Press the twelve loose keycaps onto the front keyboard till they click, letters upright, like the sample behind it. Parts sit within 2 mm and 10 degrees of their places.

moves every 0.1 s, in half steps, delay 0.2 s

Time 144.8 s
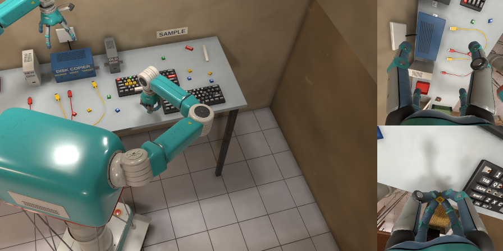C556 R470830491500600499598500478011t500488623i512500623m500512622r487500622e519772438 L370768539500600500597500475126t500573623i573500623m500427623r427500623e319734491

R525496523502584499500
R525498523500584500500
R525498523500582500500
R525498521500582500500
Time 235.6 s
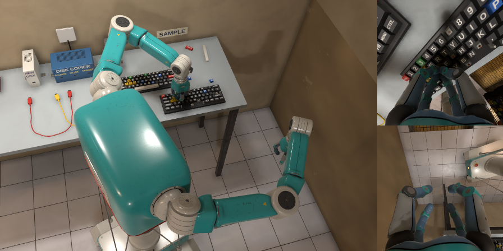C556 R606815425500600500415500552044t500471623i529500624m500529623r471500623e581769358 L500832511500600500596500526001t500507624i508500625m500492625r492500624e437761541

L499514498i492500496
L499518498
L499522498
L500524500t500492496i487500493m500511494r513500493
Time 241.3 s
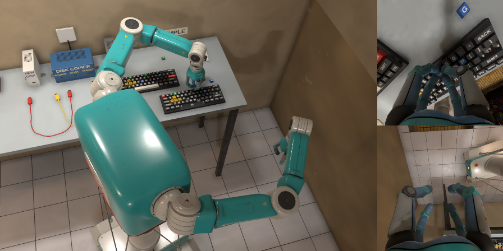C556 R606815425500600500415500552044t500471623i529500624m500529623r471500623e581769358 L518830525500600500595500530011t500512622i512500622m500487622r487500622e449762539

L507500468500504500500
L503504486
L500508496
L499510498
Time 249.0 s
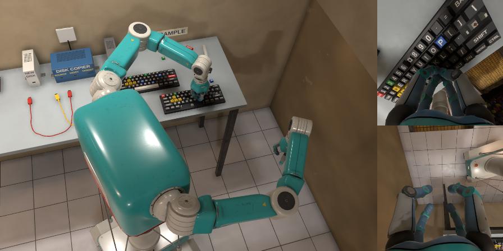C556 R606815425500600500415500552044t500471623i529500624m500529623r471500623e581769358 L522833513501600500596499527000t500504623i508500624m500496623r493500625e456765537

L468476541500526500500t500521502i520500501m500477502
L454488566502542499500
L443496583502552499500
L439498589500558500500
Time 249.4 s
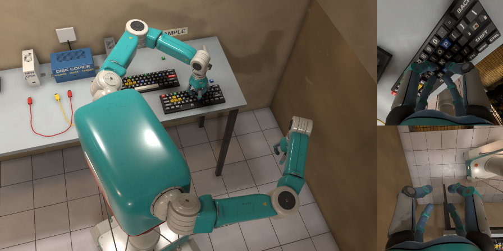C556 R606814425500600500415500552044t500471623i529500624m500529623r471500623e581769358 L519830518500600500599500516033t500525623i523500623m500478623r478500623e451763539

L438498591500560500500
L436498594500560500500
L436498594500560500500
L436496594501560497500
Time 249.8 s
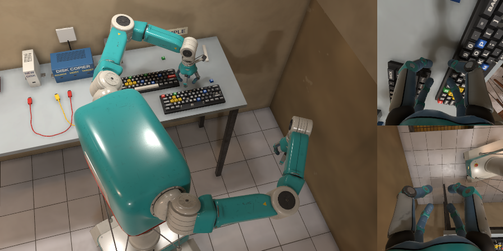C556 R606814425500600500415500552044t500471623i529500624m500529623r471500623e581769358 L506830537500600500597500474044t500529623i528500623m500471623r472500623e437759541

L436498594502560499500
L436498594502562499500
L439498589502560499500e477490496
L441498583502556499500
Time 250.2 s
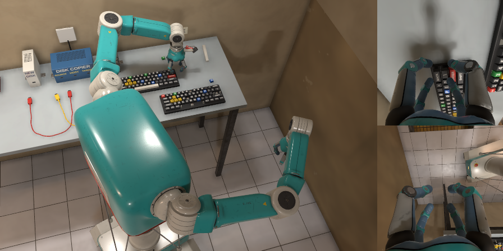C556 R606814425500600500415500552044t500471623i529500624m500529623r471500623e581769358 L493830558500600500576500435044t500529623i529500623m500471623r472500623e425756541

L453496569502546499500
L464498552500534500500
L479498531500520500500
L490498512500510500500
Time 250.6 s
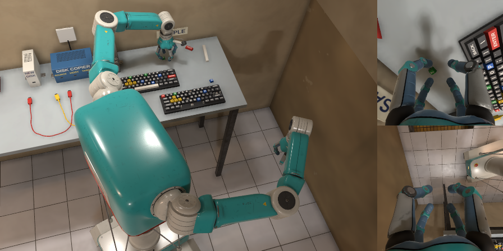C556 R606815425500600500415500552044t500471623i529500624m500529623r471500623e581769358 L481829576500600500545500411044t500529623i529500623m500471623r472500623e421755540

hold
hold
hold
hold
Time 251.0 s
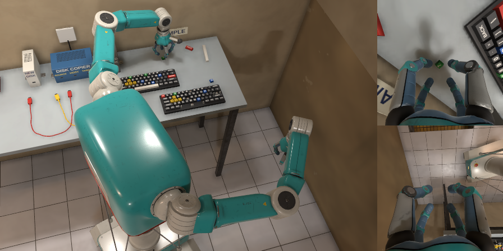C556 R606814425500600500415500552044t500471623i529500624m500529623r471500623e581769358 L478830580500600500536499407044t500529623i529500623m500471623r472500623e421756540

hold
L497518503t500491500i491500500m500509500r509500500
L493540505t500487500i488500500m500513500r513500500
L493546505t500487500i488500500m500513500r513500500
L494540502t500494499i494500499m500506499r506500499
L497524499t500495498i492500497m500508497r508500497
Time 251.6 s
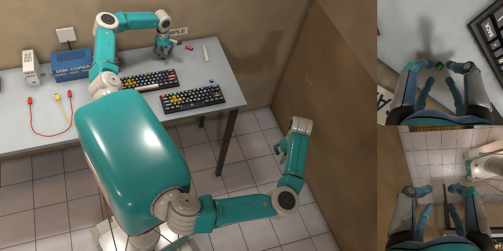C556 R606815425500600500415500552044t500471623i529500624m500529623r471500623e581769358 L478834581500600500536500407031t500522624i523500624m500477624r477500624e422758540

L499510498t500496500i496500500m500504500r504500500
Lt500498499i497500499m500503499r503500499
Lt500497499i496500498m500505498r505500498
hold
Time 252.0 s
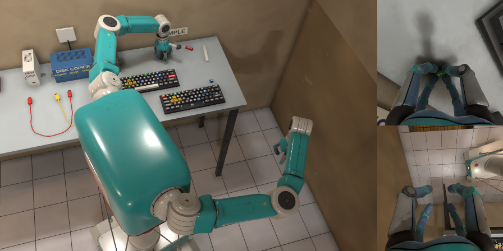C556 R606814425500600500415500552044t500471623i529500624m500529623r471500623e581769358 L477840581500600500536500407014t500514622i514500622m500486622r487500622e423761541

L497502499t500496499i495500498m500505498r505500498
hold
Lm500505498
L498502501
hold
L498498501
L498482501
L499462498
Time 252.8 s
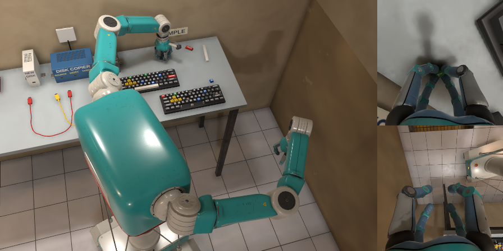C556 R606815425500600500415500552044t500471623i529500624m500529623r471500623e581769358 L477840581500600500536499407011t500512622i513500622m500488622r488500622e423761541

L503448490
L509448479
L525466459500502500500
L542484434501504502500
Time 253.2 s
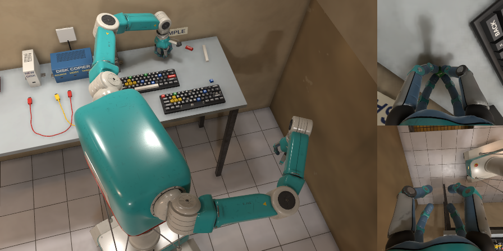C556 R606815425500600500415500552044t500471623i529500624m500529623r471500623e581769358 L478834581500600500536500407011t500512623i513500622m500488622r488500622e422758540

L552494417501504502500
L558496408500504500500
L557498406499506498500
L557496406e534502505
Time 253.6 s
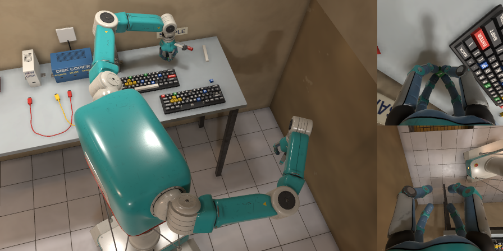C556 R606815425500600500415500552044t500471623i529500624m500529623r471500623e581769358 L486829568500600500534500406011t500512623i513500622m500488622r488500622e422755540

L559496406498504501500
L559496406498506501500
L556498409
L552498415500504500500
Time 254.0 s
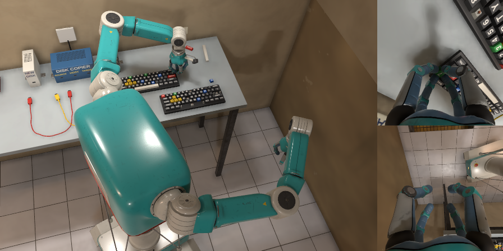C556 R606814425500600500415500552044t500471623i529500624m500529623r471500623e581769358 L499829547500600500530500405011t500512623i513500622m500488622r488500622e429756541

L543496431
L530498448500502500500
L519500470499502498500
L509504484
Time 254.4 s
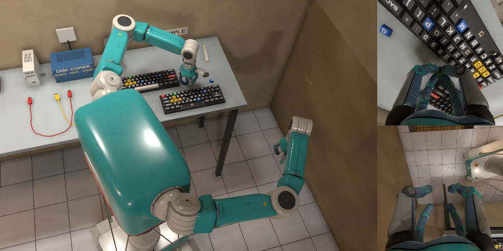C556 R606815425500600500415500552044t500471623i529500624m500529623r471500623e581769358 L510829529500600500527500404011t500512623i513500622m500488622r488500622e441760541

L502508493
L497512499
L498510501
hold
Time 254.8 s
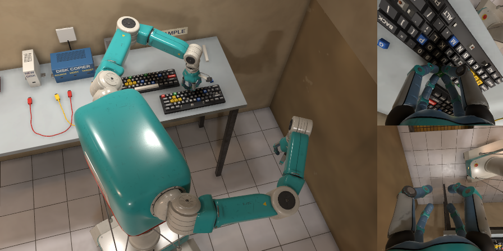C556 R606815425500600500415500552044t500471623i529500624m500529623r471500623e581769358 L513831525500600500526500404011t500512623i513500622m500488622r488500622e444762540

L497500499
L497498499
hold
hold
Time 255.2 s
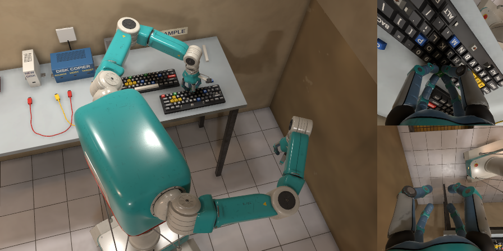C556 R606815425500600500415500552044t500471623i529500624m500529623r471500623e581769358 L513833525500600500526500404011t500512623i513500622m500488622r488500622e444762540

L497500499t500498499i498500499m500502499r502500499
L495504498t500499500i499500500m500501500r501500500
L495504498t500502500i502500500m500498500r498500500
Lt500503500i502500500m500498500r498500500
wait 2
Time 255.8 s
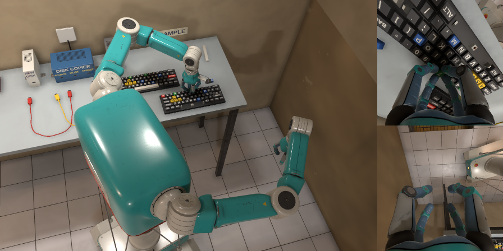C556 R606815425500600500415500552044t500471623i529500624m500529623r471500623e581769358 L512833525500600500526500404013t500513623i514500622m500487623r487500623e443763540

Li499500500r499500500
Li499500500
Lr499500500
hold
Lt500498501i498500501m500502501r502500501
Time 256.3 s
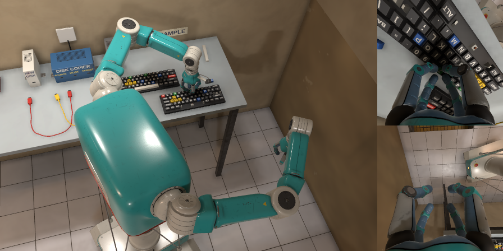C556 R606815425500600500415500552044t500471623i529500624m500529623r471500623e581769358 L512833525500600500526500404015t500514622i514500622m500485622r486500622e443763540

L499494498t500497501i497500501m500503501
L499490498t500496501m500504501r503500501
L500490500t500495500i495500500m500505500r504500500
Lt500495500i495500500m500506500r505500500
Lt500494500i495500500m500506500r505500500
L497502499t500495500i494500500m500506500r505500500
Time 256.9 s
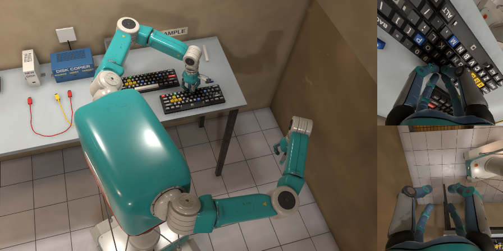C556 R606815425500600500415500552044t500471623i529500624m500529623r471500623e581769358 L512832525500600500526499404008t500510623i511500623m500489624r488500623e443762540

L499508498t500495499i494500499m500506499r506500499
L499514498t500494497i492500496m500508496r507500496
L499518498t500485491i480500487m500521487r520500488
L497522499t500478484i470500476m500530476r529500477
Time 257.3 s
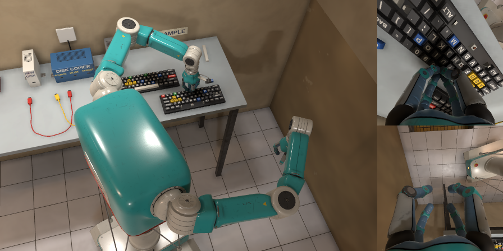C556 R606814425500600500415500552044t500471623i529500624m500529623r471500623e581769358 L512833525501600500526500404001t500507624i508500625m500493625r491500624e444763540

L497524499t500475482i467500473m500534472r532500474
L499528498
L499528498499500503500
hold
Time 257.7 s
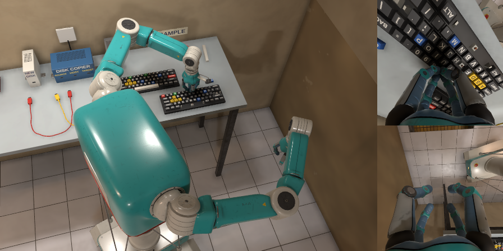C556 R606814425500600500415500552044t500471623i529500624m500529623r471500623e581769358 L512833525501600500526500404000t500506624i507500624m500493624r492500624e444763540

hold
L497512499t500479485i471500477m500529477r528500478
L497498499t500496494i489500490m500511490r511500491
L501484502t500515499i513500498m500487498r488500498
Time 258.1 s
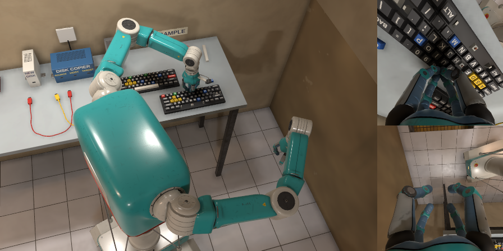C556 R606814425500600500415500552044t500471623i529500624m500529623r471500623e581769358 L512833525501600501527500404000t500506624i507500624m500493624r492500624e444763540

L505470507t500522499i521500499m500479499r479500499
L515472518500498500500t500521501i521500501m500478501r479500501
L528488530500496500500
L535496538500496500500r494500501
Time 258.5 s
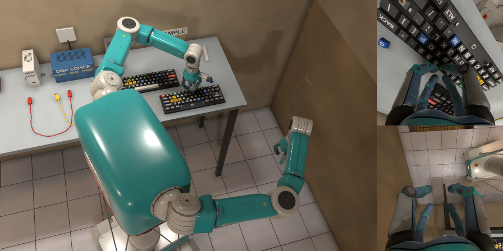C556 R606814425500600500415500552044t500471623i529500624m500529623r471500623e581769358 L513830526500600500527500404026t500521623i519500622m500481622r481500622e444762540

L537496544502496499500
L539496543502496499500
L539498543499496498500
L539498543499496498500
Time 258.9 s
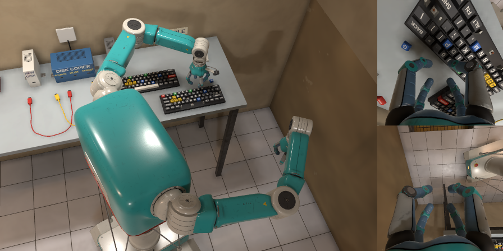C556 R606814425500600500415500552044t500471623i529500624m500529623r471500623e581769358 L521829535500600500530500405044t500529623i529500623m500471623r471500623e450763539

L537498544502494499500
L537496542
L534498541500496500500
L529498532500496500500
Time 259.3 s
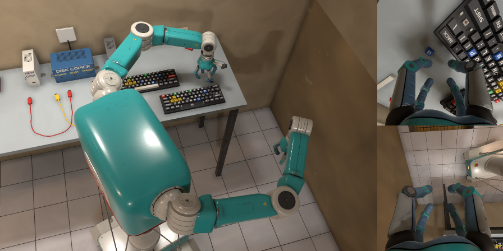C556 R606815425500600500415500552044t500471623i529500624m500529623r471500623e581769358 L530829545500600500533500406044t500529623i529500623m500471623r471500623e458764536

L522496524
L511496513
L504496505
L501498502
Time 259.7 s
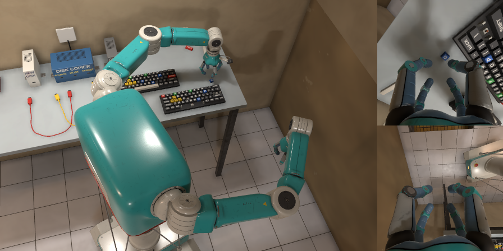C556 R606815425500600500415500552044t500471623i529500624m500529623r471500623e581769358 L536829551500600500535500406044t500529623i529500623m500471623r471500623e467765533

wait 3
L497496499
hold
hold
L500498494t500496500i496500500m500503500r504500500
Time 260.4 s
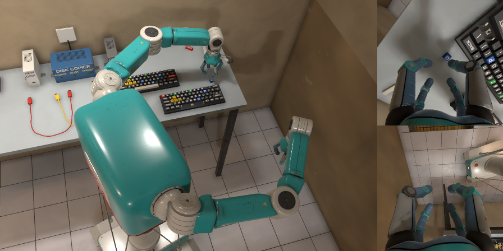C556 R606815425500600500415500552044t500471623i529500624m500529623r471500623e581769358 L537829552500600500535500406044t500529623i529500623m500471623r471500623e468765532

L501498487m500504500r505500500
L505496479t500496500i496500500r505500500
L506496476t500496500i496500500m500504500r505500500
L505496479i496500500m500504500r503500500
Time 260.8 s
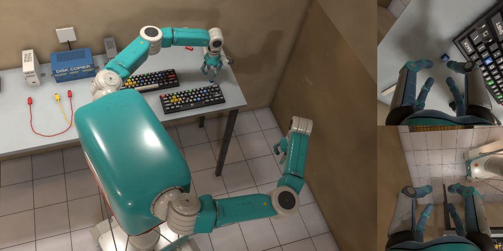C556 R606815425500600500415500552044t500471623i529500624m500529623r471500623e581769358 L537830550500600500535500406039t500526623i526500623m500473623r475500623e468766532

L501498487t500498499i496500499m500504499r505500498
Lt500490496i486500494m500514494r515500493
Lt500497499i496500499m500504499r505500498
Lt500491497i487500495m500512495r512500495
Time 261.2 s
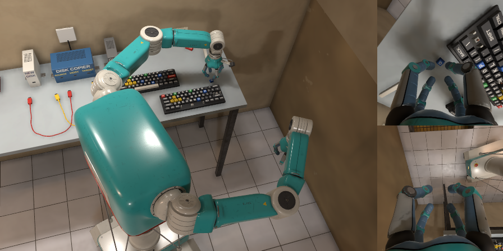C556 R606815425500600500415500552044t500471623i529500624m500529623r471500623e581769358 L538829546500600500535500406030t500522622i522500622m500478622r480500622e468765532

Lt500505503i506500504m500494504r492500504
Li507500503m500494503
hold
L500500500
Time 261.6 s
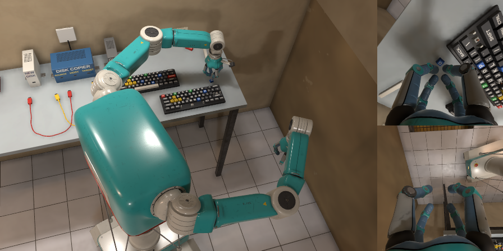C556 R606815425500600500415500552044t500471623i529500624m500529623r471500623e581769358 L538830546500600500535500406020t500517622i515500621m500484621r486500621e468766532

L500518500
L499536498
L499544498
L498540501
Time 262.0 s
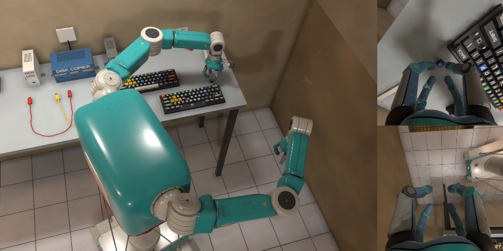C556 R606815425500600500415500552044t500471623i529500624m500529623r471500623e581769358 L539833546500600500535500406029t500522624i521500623m500479623r479500623e469766532

L500524500
L497510499
L497502499
L497500499500498500500
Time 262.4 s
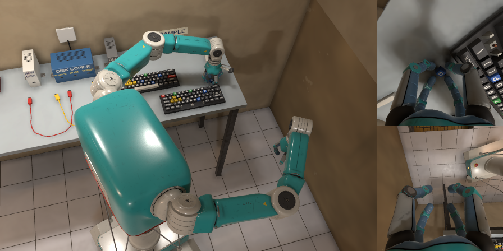C556 R606815425500600500415500552044t500471623i529500624m500529623r471500623e581769358 L539840546500600500535500406029t500522624i522500623m500479623r479500623e470771530

Lr499500500
hold
Lt500495499i496500500m500503500r503500500
Lt500494500i490500500m500510500r504500500
Li495500500
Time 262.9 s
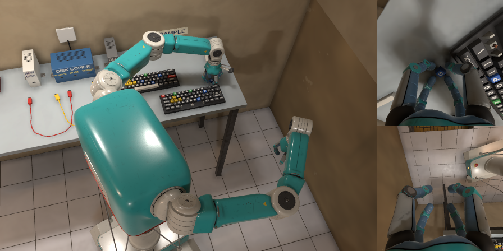C556 R606815425500600500415500552044t500471623i529500624m500529623r471500623e581769358 L539840546500600500536500407029t500522623i522500623m500479623r479500623e470771530

Lt500495500i495500500m500505500r505500500
Lt500495500i496500500m500503500r505500500
hold
Lt500499499i498500499m500503499r502500499
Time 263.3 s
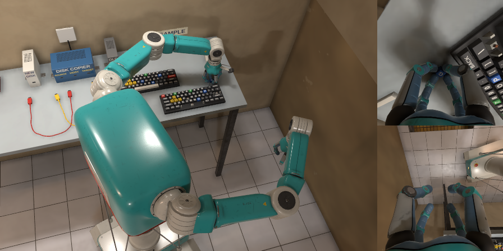C556 R606815425500600500415500552044t500471623i529500624m500529623r471500623e581769358 L539840546500600500536500407015t500515623i515500623m500487623r483500623e470771530

Lt500496497i494500497m500508496r505500497
Li495500497
Lt500495498i495500498m500507497r505500498
hold
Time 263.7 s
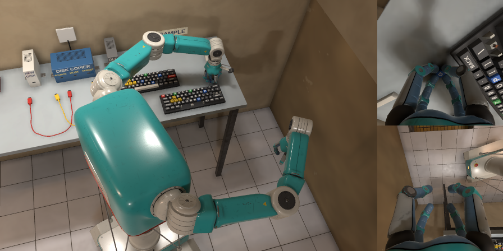C556 R606815425500600500415500552044t500471623i529500624m500529623r471500623e581769358 L539840546500600500536500407012t500513623i512500623m500488623r486500622e470771530

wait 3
L497480499
L497458497
L493446494
L485450482500502500500
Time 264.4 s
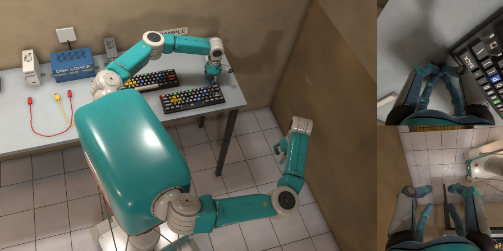C556 R606815425500600500415500552044t500471623i529500624m500529623r471500623e581769358 L538839546500600500536500407011t500512623i512500623m500488623r487500622e470770530

L465466462500504500500
L444484440500506500500e438478527
L430494426500506500500
L425496417500508500500
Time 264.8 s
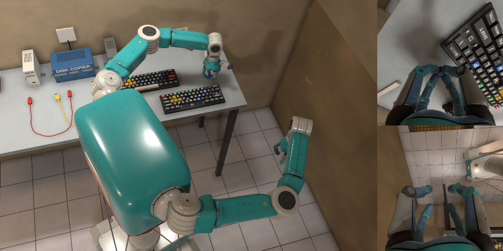C556 R606815425500600500415500552044t500471623i529500624m500529623r471500623e581769358 L535830542500600500534500406011t500512623i512500623m500488623r487500622e464765534

L427498416498508501500
L430498421498506501500
L442498436500506500500
L457498452
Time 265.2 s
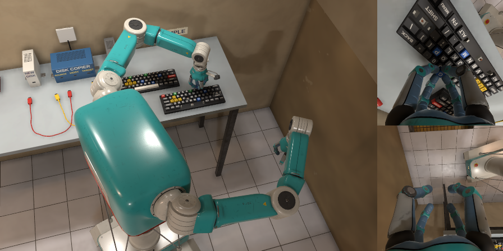C556 R606815425500600500415500552044t500471623i529500624m500529623r471500623e581769358 L519829525500600500529500404011t500512623i512500623m500488623r487500622e450762539

L474500469498502501500
L488504485498502501500
L494508496
L497510499
